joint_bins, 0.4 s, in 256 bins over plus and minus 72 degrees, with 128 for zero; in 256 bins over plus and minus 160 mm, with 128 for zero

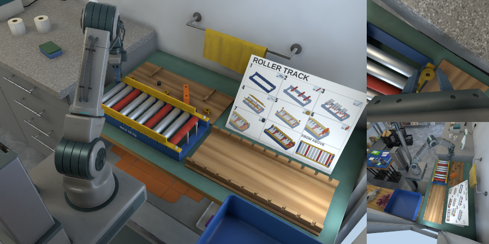R joints -22 43 17 86 -14 54 -82, 541 323 79, -1 0 -100, 81 59 0, 40. Torso joints 476. Base. Camera -247 -539 912, 59 39 -70, 56 -83 1

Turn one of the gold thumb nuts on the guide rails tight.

138 131 144 128 114 130 70 93 128 128 128 128
